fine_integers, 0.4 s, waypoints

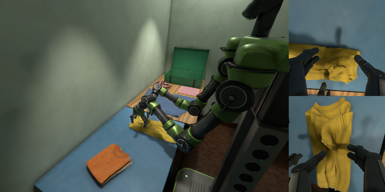R 555 -102 85, 6 22 -97, 7 -97 -22, 52, tips 0 -35 146, 12 34 147, -12 34 147. L 583 39 85, 0 0 -100, 100 1 0, 90, tips 0 54 146, 12 -53 147, -12 -53 147. Base. Camera 210 761 742, 37 -81 -46, -90 -43 2
55495,-10224,8541,-29161,-916,-1003,5197,0,-3523,14554,1152,3383,14655,-1151,3385,14657,58325,3942,8523,22029,22340,14,8956,0,5387,14558,1151,-5303,14693,-1152,-5254,14658,0,0,0

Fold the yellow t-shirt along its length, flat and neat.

53228,-11061,8897,-29809,-795,-744,12610,0,-7288,14594,1152,7120,14752,-1151,7145,14753,58232,3012,8797,21533,22850,7,5481,0,3497,14555,1151,-3534,14689,-1152,-3381,14654,0,-4,-4
